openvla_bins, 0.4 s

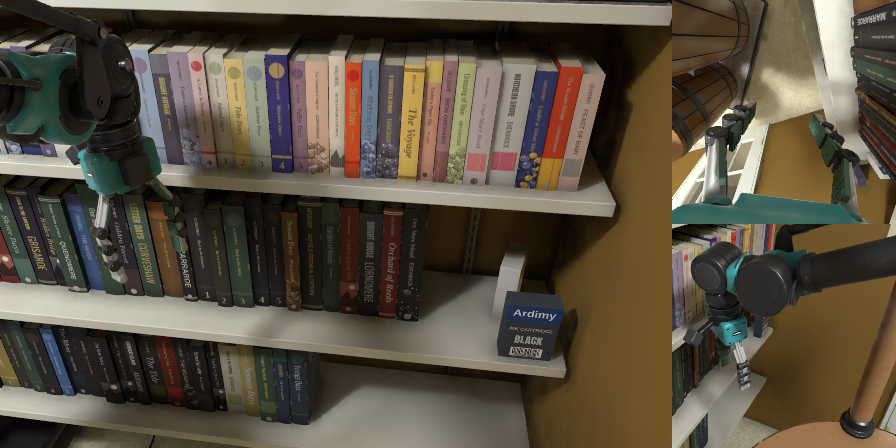R -256 44 794, 12 89 45, 68 -40 62, 81. Camera 722, 0 -84 -54

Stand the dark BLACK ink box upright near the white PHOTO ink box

196 163 131 108 110 86 178
